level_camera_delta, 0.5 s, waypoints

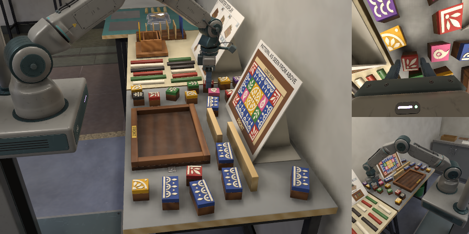R 114 601 1263, -1 100 0, -10 0 -100, 53. Base. Camera 640, -1 52 86, 100 3 0

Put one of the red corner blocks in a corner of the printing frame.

R500502500501500499460
